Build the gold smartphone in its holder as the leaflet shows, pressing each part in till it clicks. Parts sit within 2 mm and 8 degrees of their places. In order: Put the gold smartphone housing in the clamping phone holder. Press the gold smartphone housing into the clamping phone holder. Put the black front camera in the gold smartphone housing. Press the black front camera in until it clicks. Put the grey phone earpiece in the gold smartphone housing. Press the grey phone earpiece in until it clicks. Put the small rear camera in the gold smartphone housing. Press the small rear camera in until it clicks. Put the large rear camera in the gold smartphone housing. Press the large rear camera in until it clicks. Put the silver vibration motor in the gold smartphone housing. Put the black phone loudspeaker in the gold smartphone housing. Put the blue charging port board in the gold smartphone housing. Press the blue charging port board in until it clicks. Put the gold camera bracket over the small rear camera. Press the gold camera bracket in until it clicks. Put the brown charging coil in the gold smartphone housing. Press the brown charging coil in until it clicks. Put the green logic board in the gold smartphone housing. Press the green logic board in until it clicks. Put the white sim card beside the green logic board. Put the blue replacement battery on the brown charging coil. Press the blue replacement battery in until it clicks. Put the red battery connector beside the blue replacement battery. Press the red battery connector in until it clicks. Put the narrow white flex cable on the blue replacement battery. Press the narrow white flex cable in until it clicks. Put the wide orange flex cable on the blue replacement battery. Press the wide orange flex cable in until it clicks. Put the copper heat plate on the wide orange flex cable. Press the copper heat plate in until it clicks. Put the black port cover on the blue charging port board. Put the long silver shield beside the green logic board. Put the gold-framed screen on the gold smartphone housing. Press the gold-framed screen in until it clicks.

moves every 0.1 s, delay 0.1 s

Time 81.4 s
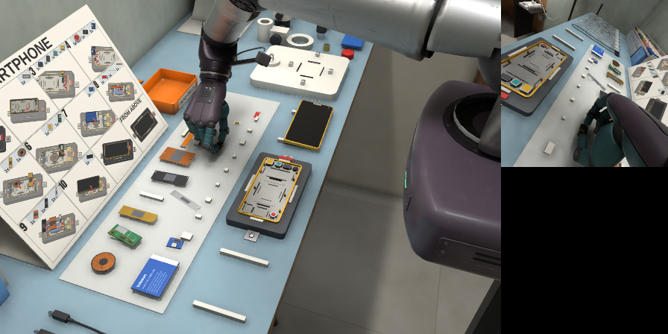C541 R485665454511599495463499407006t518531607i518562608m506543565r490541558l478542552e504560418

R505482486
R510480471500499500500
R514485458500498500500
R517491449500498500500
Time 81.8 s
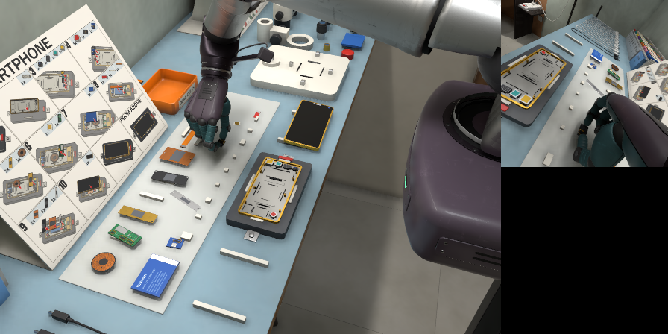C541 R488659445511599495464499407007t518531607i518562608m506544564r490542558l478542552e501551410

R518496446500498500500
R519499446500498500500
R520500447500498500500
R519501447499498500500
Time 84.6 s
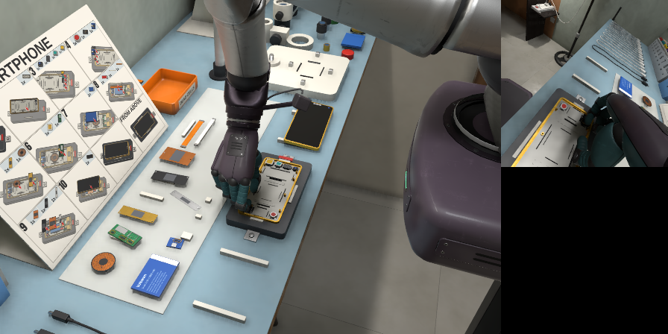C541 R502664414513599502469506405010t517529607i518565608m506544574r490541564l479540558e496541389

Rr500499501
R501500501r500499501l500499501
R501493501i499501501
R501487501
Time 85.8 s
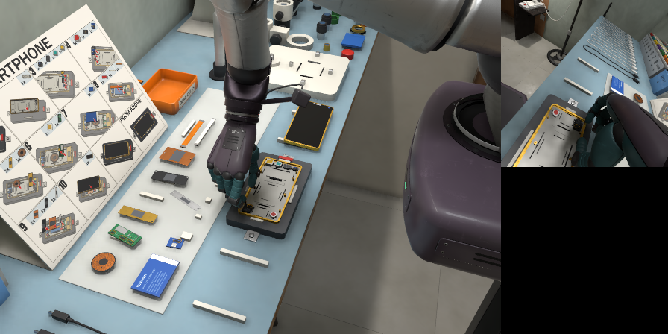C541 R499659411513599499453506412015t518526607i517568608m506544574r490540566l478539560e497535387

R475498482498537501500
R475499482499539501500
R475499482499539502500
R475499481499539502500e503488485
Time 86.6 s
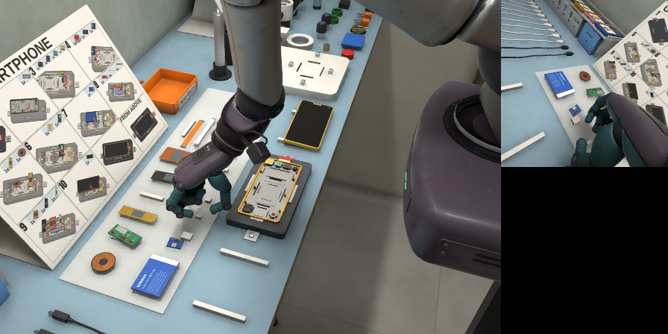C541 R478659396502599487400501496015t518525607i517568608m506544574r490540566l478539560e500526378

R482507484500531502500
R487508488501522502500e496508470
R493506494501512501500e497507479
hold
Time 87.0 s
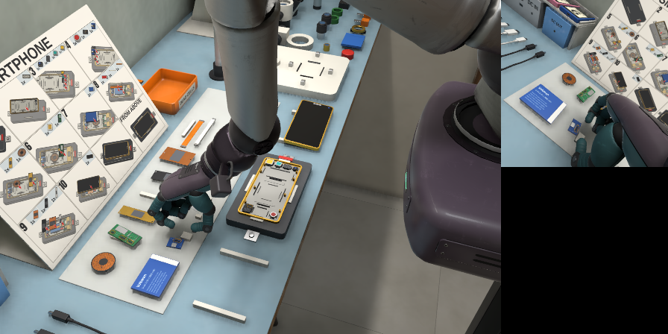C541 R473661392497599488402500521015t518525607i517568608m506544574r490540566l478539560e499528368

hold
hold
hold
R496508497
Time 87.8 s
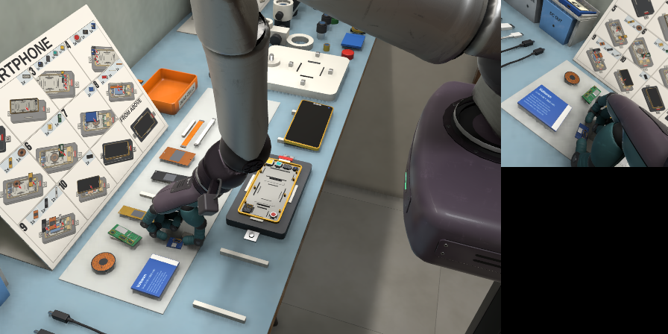C541 R470669390497599488402500522015t518525607i517568608m506544574r490540566l478539560e497534366

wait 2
Rt499500500
hold
Rt500505500i500495500
R502500501
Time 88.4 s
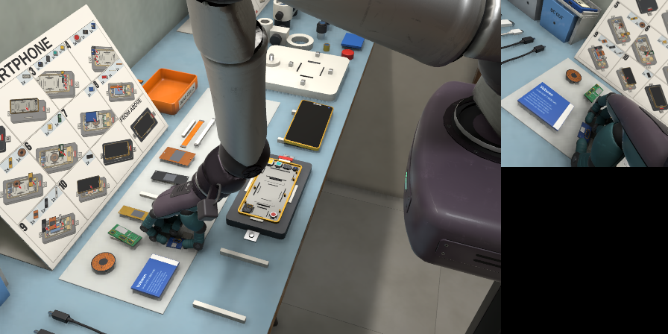C541 R470669390497599488402499522015t517526606i517568608m506544574r490540566l478539560e496535366

Ri500495500
R502498501t500499500i500499500
R502496501t500501499i501497498m500500499r500500499l500501499
R502492501t500503499i501496498m500500497r500500497l501500497
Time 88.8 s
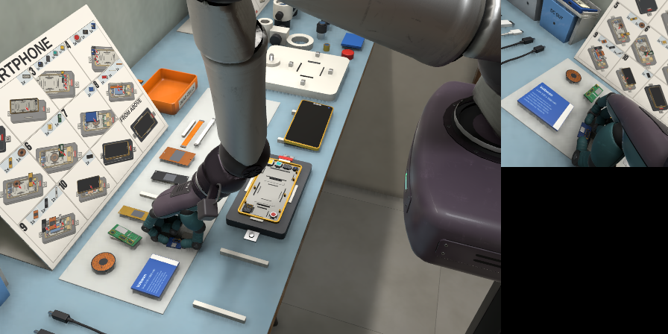C541 R470668391497599488402499522011t517527606i518564608m506544574r490540566l478539559e496535367

R501489501i501496498l501501497
R501491501t500504498m500500497r500500497
Ri500495499m500500497r500500497l500500498
Rm500500497l500500498
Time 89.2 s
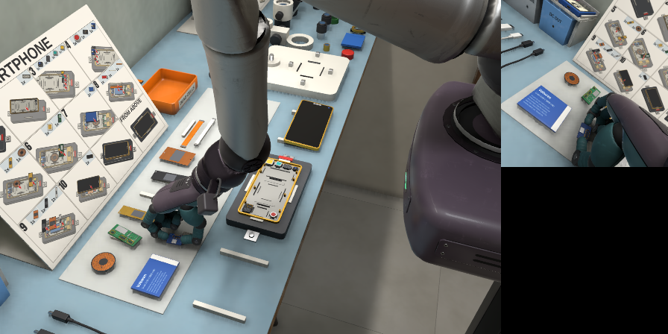C541 R470666391497599488402499522011t518528607i518565608m506544570r490540562l479540556e497532367

R501499500m500500497r500500497l500500498
hold
R502497500i501495497m500500497r500501498l500501498
R507490503
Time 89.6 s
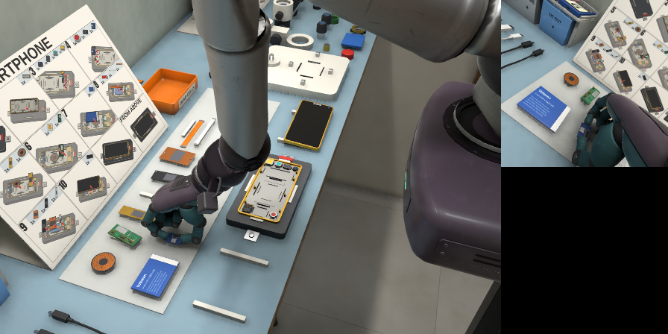C541 R470665391497599488402499522011t518528607i517565609m506544566r490541559l479540554e498532367

R515481506500501500500
R529480513500503500500m500501499r499501499l500501499e507484505
R543484518500504500500e504491509
R552492522500505500500e499501515
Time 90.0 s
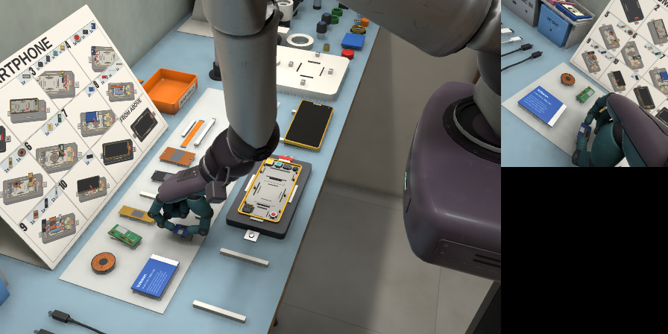C541 R477660393497599488403499524011t518528607i517565608m506544565r490542558l478541552e500526368

R554496523500505500500e497508522
R555500523499505500500e494516525
R554503522499505500500
R544507518500504500500
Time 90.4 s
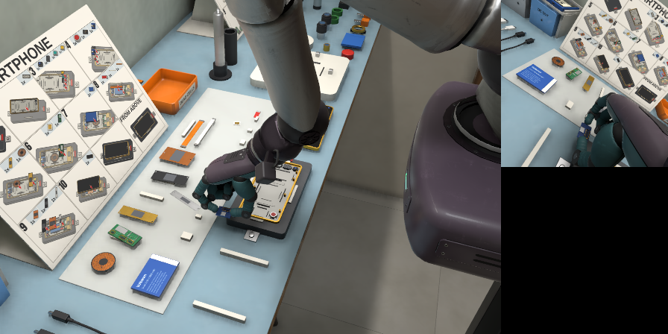C541 R498659403495599488405499531011t518528607i517565608m506545564r489542558l478542552e498531377

R531511513
R517512507500501500500
R508511503
hold
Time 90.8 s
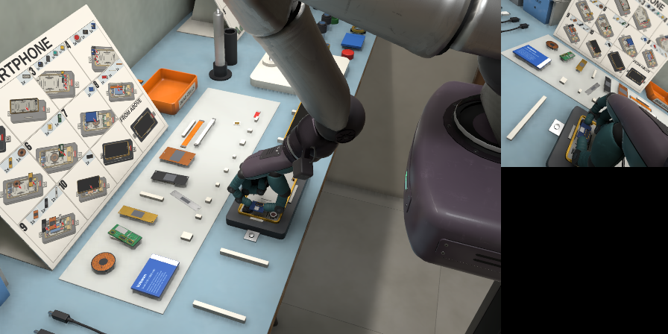C541 R506662406495599489406499533011t518528607i517565608m506545564r489542558l478542552e496539383

R501503500
hold
hold
hold
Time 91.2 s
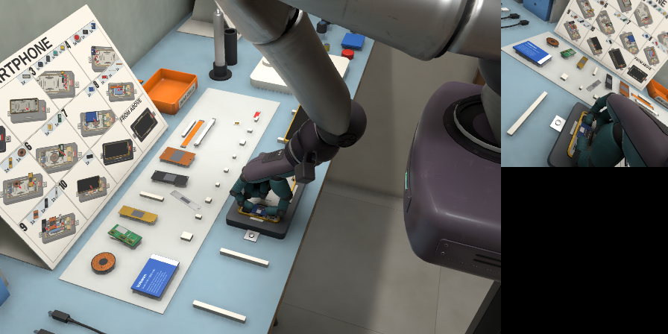C541 R506664406495599489406499533011t518528607i517565608m506545564r489542558l478542552e495540383

Rt500502499i501497499
Rt500499500i500499500
Rt500498500i500502500
R501499500t500497500i500503500
Rt500499500i500503500m500500502r500499502l500499501
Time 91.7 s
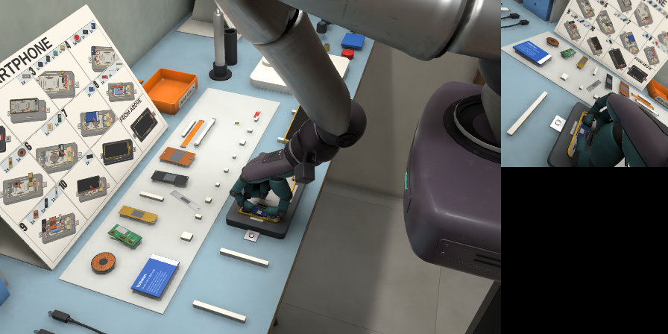C541 R506664406495599489406499533014t518526607i518566608m506545564r489542558l478542552e495540383

Rm500499505r501498503
R501498501m500500506r501497504l501498503
R501495501m500500506r500500505l501498504
R507494500499500498500m500500505l501498503
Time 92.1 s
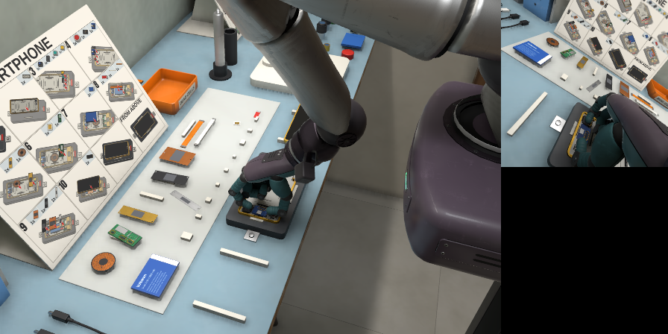C541 R506663406495599489406499533015t518526607i518568608m506544571r490539562l479539555e496539383

R518496498498500495500r500501503l501499503
R522499498498500494500r500500502l500500502
R516501499r500500502
R507502500499500498500l500500501
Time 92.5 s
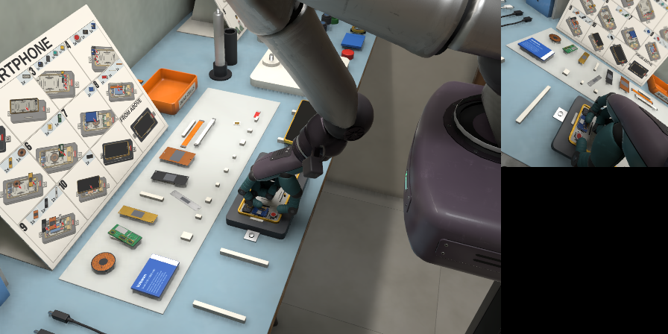C541 R512662406501599487406505533014t518526607i518568608m506544574r490540565l479538558e496538384

R502504500l500501501
R501505500
R501505500
hold
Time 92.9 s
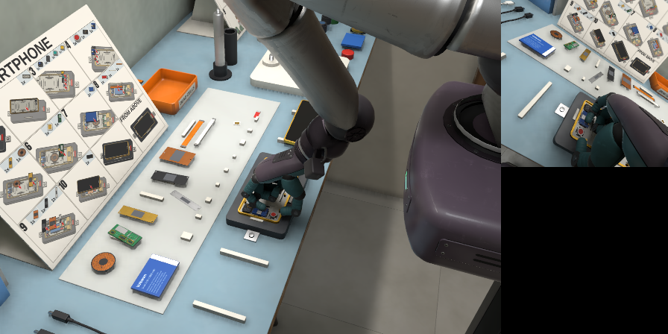C541 R513664406502599486406506533014t518526607i518567608m506544574r490540566l478539559e496539385

Ri499500500
R501497500
R501490500e502490494
R501487500
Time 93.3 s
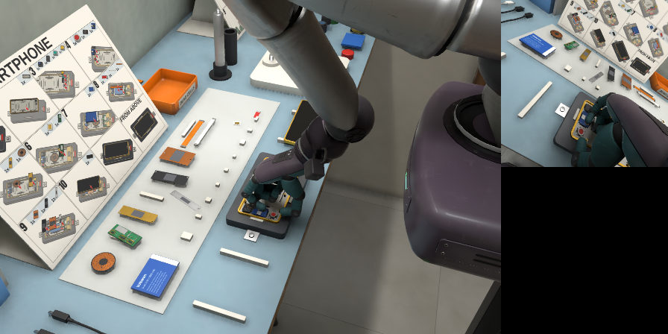C541 R513663406502599486406506533014t518526607i517567608m506544574r490540566l478539559e496538384

R501490500
hold
hold
hold
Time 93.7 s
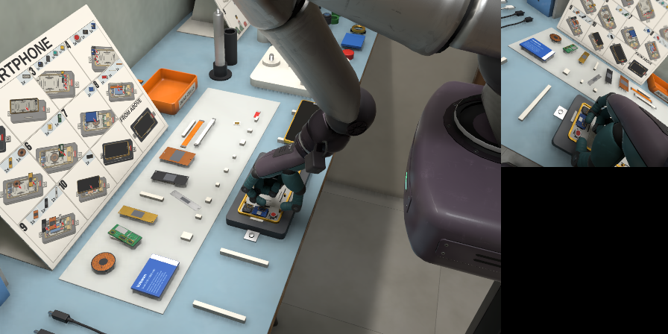C541 R513660405502599486406506533014t518526607i517567608m506544574r490540566l478539559e497536383

R492496501501494500500t499501500i500499500
R482493501502486500500t500503499i501497499m500500499r500500499l501500499
R468493501503476501500t500501500i500499500m500500501r500499500l501500500
R458496502504470501500t500502499i500498499m500499500r500500499
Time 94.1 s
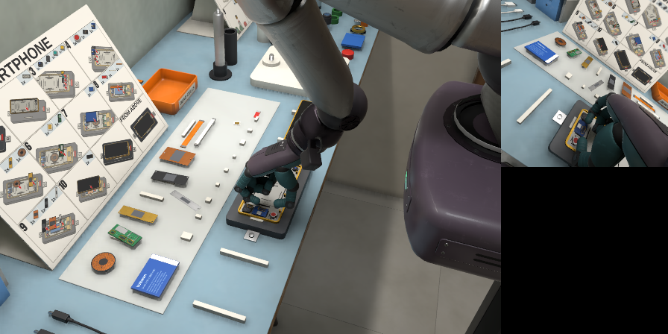C541 R505659406504599489401505513012t517528606i518566607m506544574r490540566l479539559e498532381

R453498503504466502500t500499500i500500501m500500501r500500501l500500501e501495489
R451499503504465502500t500500501e499500490
R452499503503465502500t500500501e498504493
R452499504503465503500e497506497
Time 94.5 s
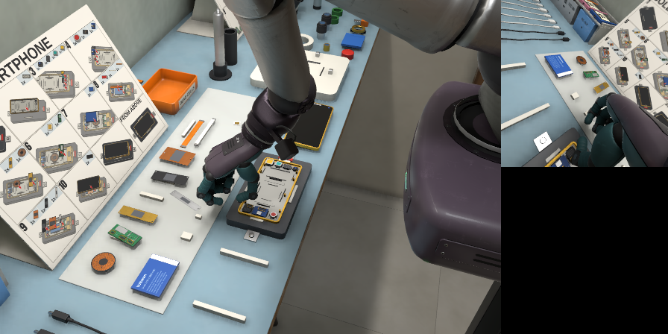C541 R486659407505600496405504469011t517528607i518566608m506544574r490540567l479539560e498531377

R452499503503465504500e496510499
R452499503503465504500i500500499r500500499e494516499
R453499503502465504500
R453499503502465504500
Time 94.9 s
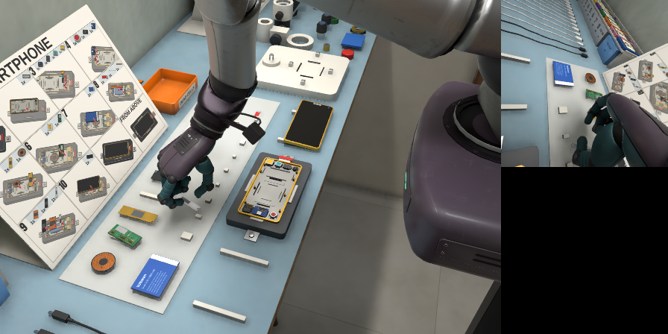C541 R470658408502600501424502435011t517528607i518566608m506544574r490540566l479539560e496536377

R453500504502465504500
R454501504501466504500
R463504503500472504500
R474506503500480503500
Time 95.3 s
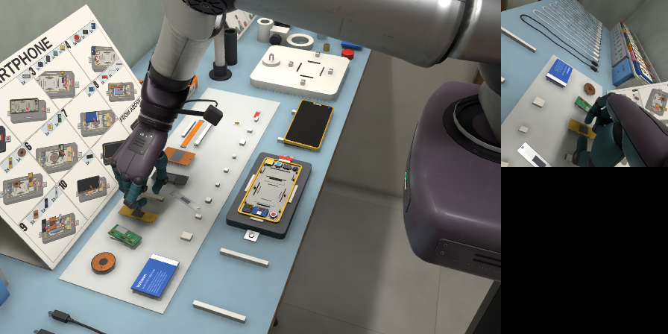C541 R453659409497600502458500409011t517528607i518566607m506544574r490540566l479539560e494546380

R487505501500489502500
R495502501
hold
hold
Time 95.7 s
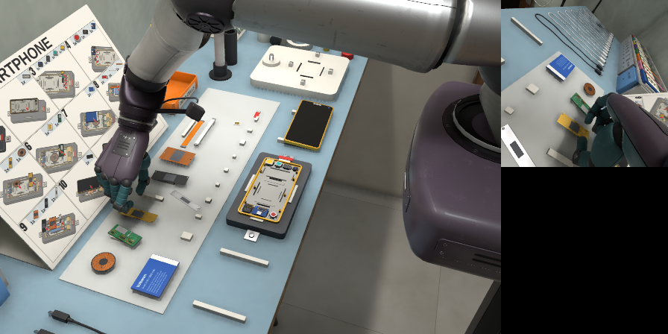C541 R450661409495600501467500406011t517528607i518566607m506544574r490540566l479539560e493550382

hold
R503503497502500507500
R505507494505500514500
R507509491506500519500
R507510491506500518500
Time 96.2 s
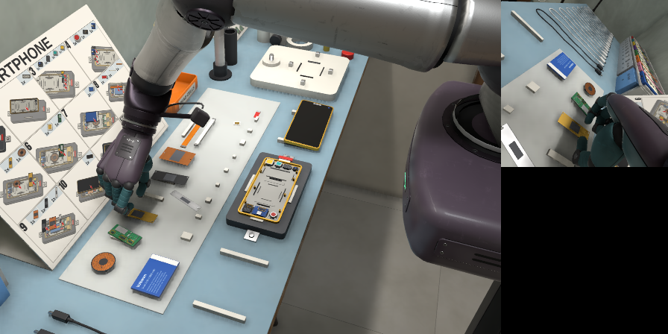C541 R450662408484599505467499406011t517528607i518566607m506544574r490540566l479539560e493547380

R505511495505500513500
R503511498
R502508500
hold
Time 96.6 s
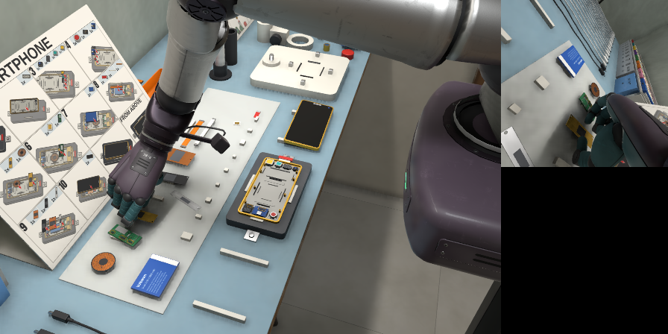C541 R451666406470595510467499406011t517528607i518566607m506544574r490540566l479539560e493547380

hold
hold
Rt500505499i500496500
R501499500
Rt500504500i500495501
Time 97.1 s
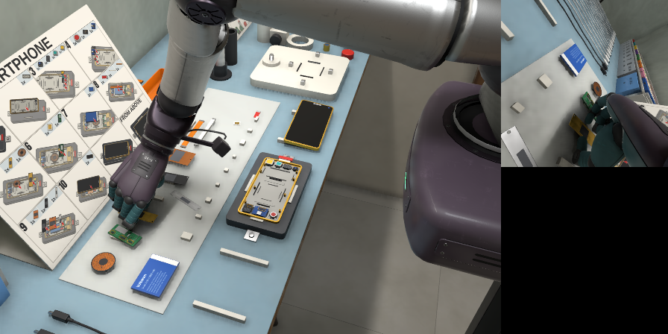C541 R451667407470595510467499406007t517532606i518563608m506544574r490540566l479539560e493547380

Rt500499500i500499500
Rt500500499i500498499m500500499r500500499l500500499
Rt501502498i501497498m500500497r500500497l500500497
hold
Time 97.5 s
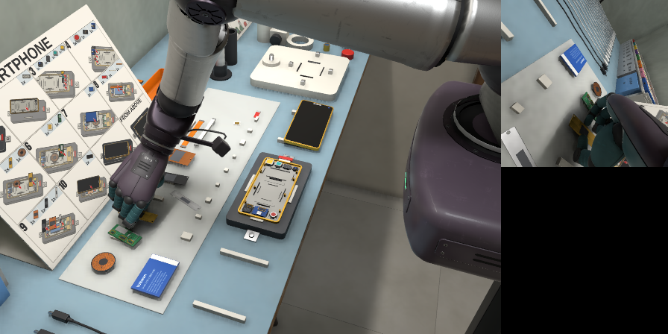C541 R451667406470595510467499406007t518531606i518562608m507544572r490540564l479539558e493547380

R501497500t501504499i501496499m500500497r500500497l501500497
R501495500t500504499m500500497r500500497
R501493500m500500497r500500497l501501498
R502492501m500500497r500500497l500500498
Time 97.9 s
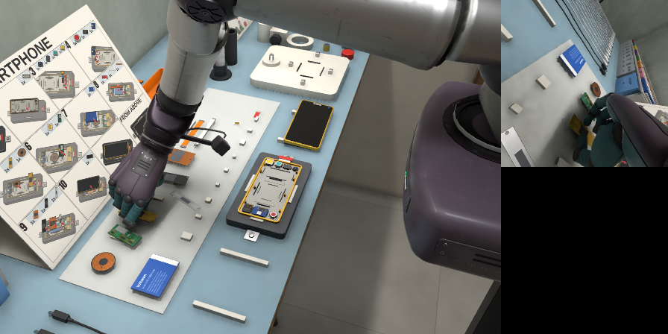C541 R451666406470595510467499406007t518531607i518562608m507544569r490540561l479540555e494546380

R502494501
Ri500495498m500500497r500501498l500501498
hold
hold
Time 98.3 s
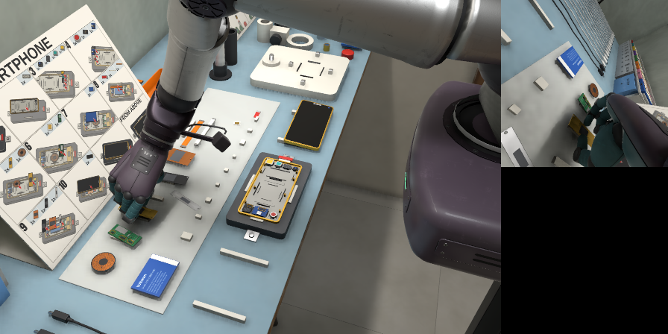C541 R451664407470595510467499406007t518531607i518562608m507544566r490541558l479541553e494545380

R507490503m500501499r499501499
R515481507
R530479514
R543485519
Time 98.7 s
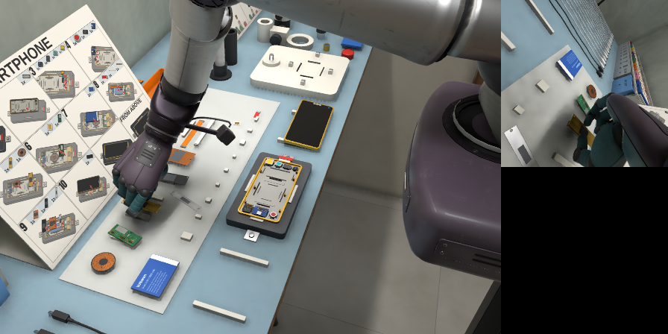C541 R458659410470595510467500406007t518531607i518562608m507545565r490541558l479541553e495540380

R552492523e504493515
R554497525
R555500525
R555500525500500500500
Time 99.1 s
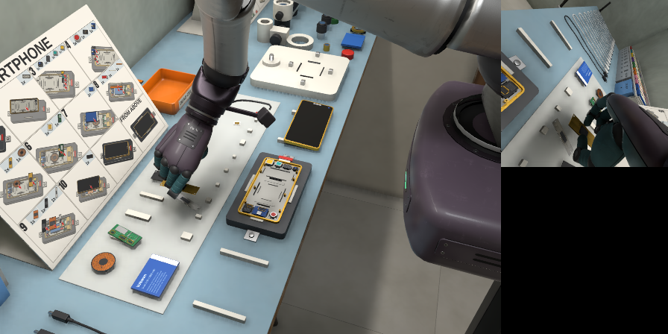C541 R477657419470595510467500406007t518531607i518562608m507545565r490541558l479541553e497538387

R555500525
R555500525500500501500
R556500525
R555500525
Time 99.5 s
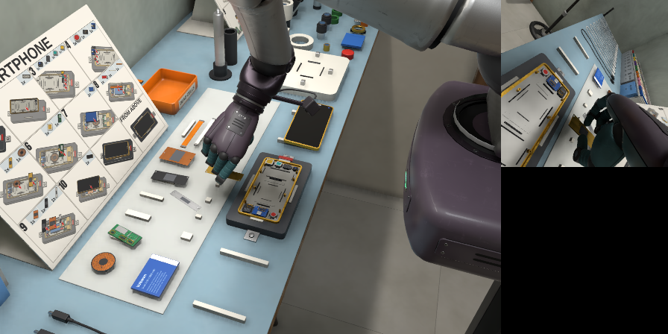C541 R497657428469594510467499406007t518531607i518562608m507545565r490541558l479541553e499539398

R555501525e508513531
R553503524
R543507519
R530510513
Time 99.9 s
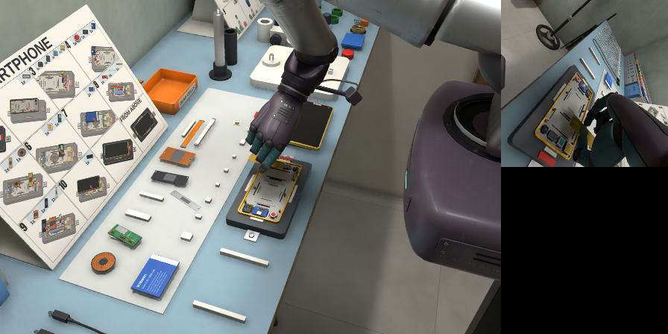C541 R513659436469594510467499406007t518531607i518562608m507545565r490541558l479541553e502544410

R516512507
R507512502
R502508500
hold
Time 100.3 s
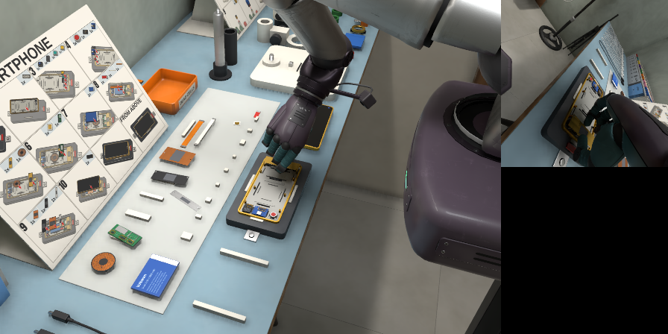C541 R517663437469595510467499406007t518531607i518562608m507545565r490541558l479541553e503548414

hold
R501500500
R501499499
R500498499501499500500
